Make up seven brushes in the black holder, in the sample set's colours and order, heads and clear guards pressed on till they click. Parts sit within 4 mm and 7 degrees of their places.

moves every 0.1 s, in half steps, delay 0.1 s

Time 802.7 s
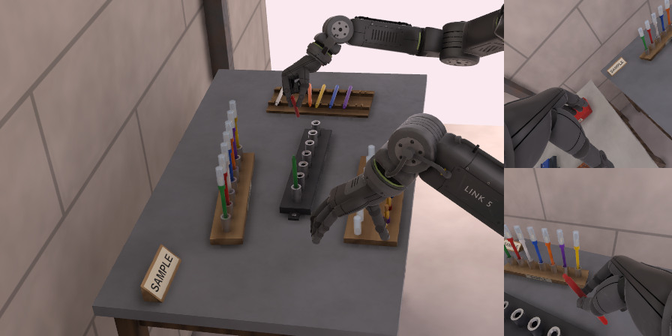C534 R503746682489575435402502519000t512530605i513547606m506537556r492534550l482534545e604728704 L520701503500600500598500478081t513510603i518411604m503410605r489410602l476412586e601691465

R504494400453498511500
R504496400453498511500e509544464
R504498400453498511500e509546458
R504500398453498509500
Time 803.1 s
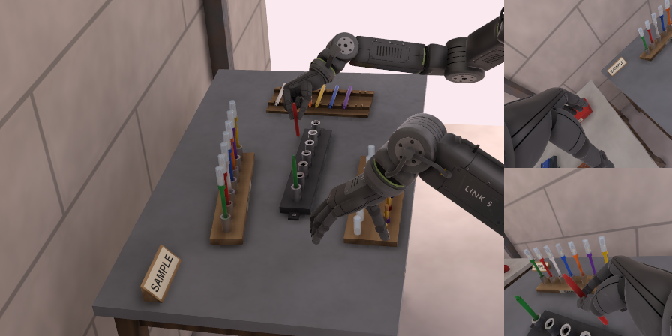C534 R503744664486554417401501517000t512530605i513547606m506537556r492534550l482534545e605735698 L520701503500600500598500478081t513510603i518411604m503410605r489410602l476412586e601691465

R504502398455498508500
R503508402461498508500
R501516413473498507500
R501518435
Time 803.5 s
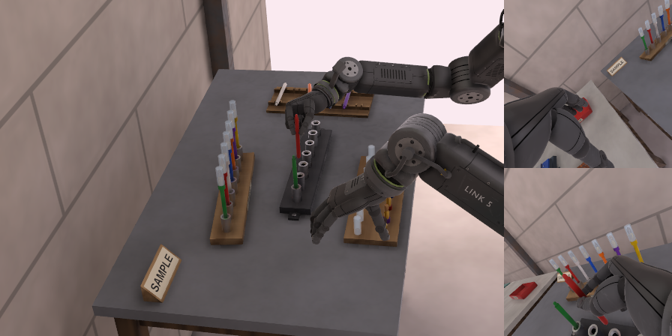C534 R503744646485530406401500516000t512530605i513547606m506537556r492534550l482534545e606744689 L520701502500600500598500478081t513510603i518411604m503410605r489410602l476412586e602691465

R503512464494500502500
hold
hold
hold
